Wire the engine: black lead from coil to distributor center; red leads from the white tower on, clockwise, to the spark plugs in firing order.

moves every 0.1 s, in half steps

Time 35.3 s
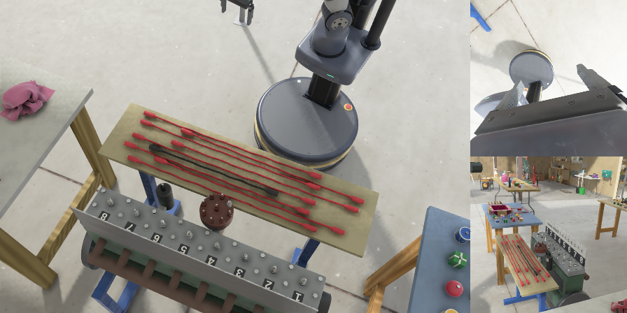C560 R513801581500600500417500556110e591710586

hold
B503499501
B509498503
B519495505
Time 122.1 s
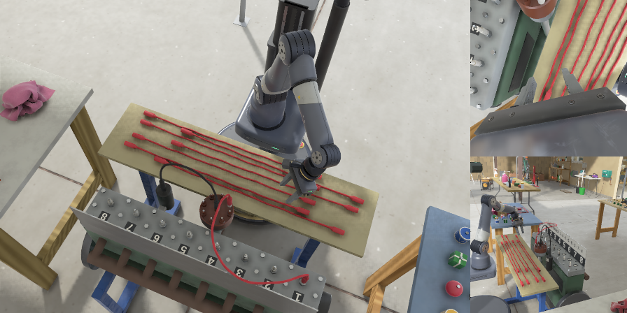C560 R555826401461591490475500597055e556737480

R540502481508518465500
R540502481506518466500
R539504484503518466500
R539502484502518464500
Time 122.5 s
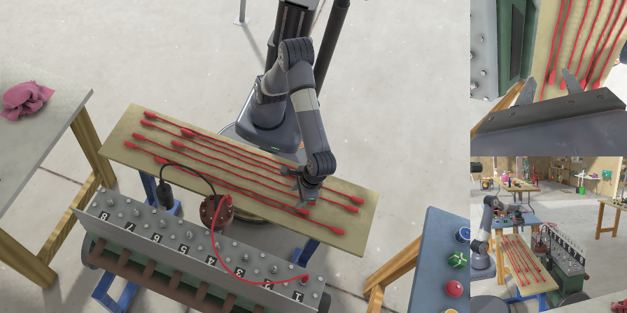C560 R565826396488599498490501600055e555739475

R539504484503518466500
R540506481501518467500
R542508480500518465500
R543510482498518464500
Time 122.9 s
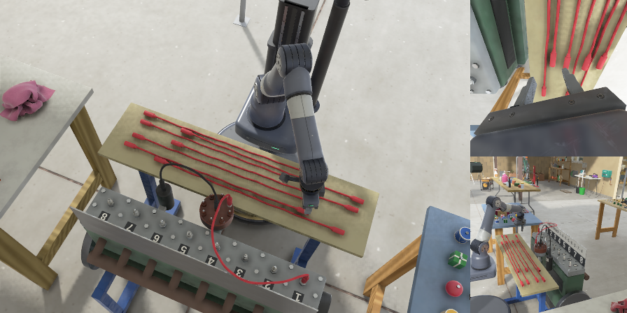C560 R574828392514599500504500600055e553741471

R543514482498518464500
R541516483496518465500
R542518480494518466500
R542516480494516466500
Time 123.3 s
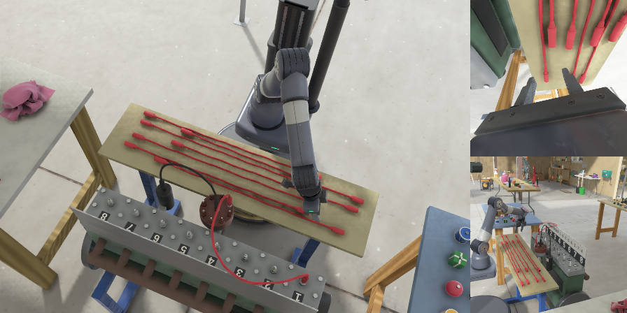C560 R584832387538592493517500599055e552742468

R543518479493518465500
R544518481492518466500
R544518481490518467500
R544518481490516467500
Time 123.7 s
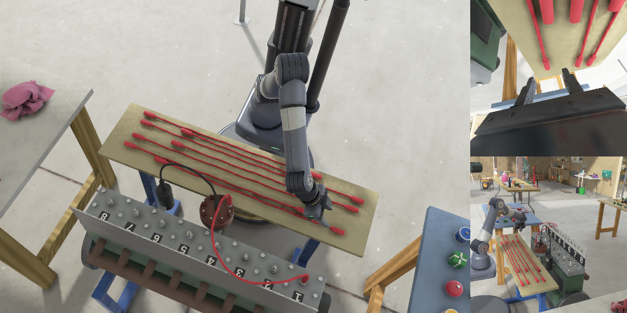C560 R594836383558579482530500595055e552744465

R543518482489516469500
R538514482488516472500
R528508488491512480500
R515506494495506487500
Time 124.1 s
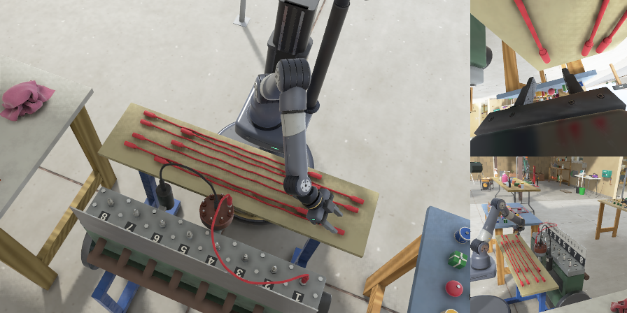C560 R601839379569566471539500592055e553746461

R506502499
hold
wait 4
R499496503
hold
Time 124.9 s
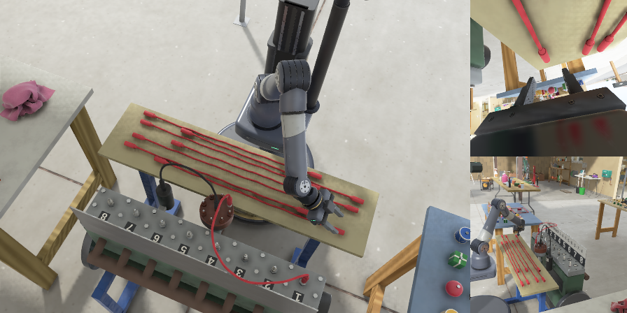C560 R602839379570565470539500592055e553747460

hold
hold
R500508500499500498475
R504520500
R506536499499500498500
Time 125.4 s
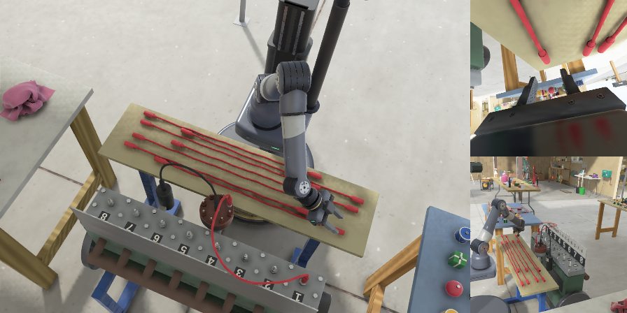C560 R602841379570564470539500592044e553748459

R506544499
R502540499
R501532502
R499522503
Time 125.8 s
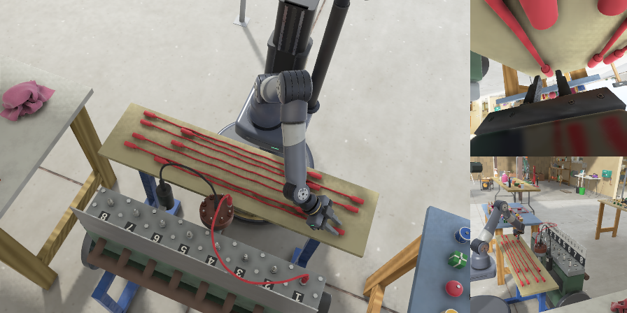C560 R603849378571564470539500592030e554752454

R498512501
R497506502
hold
hold
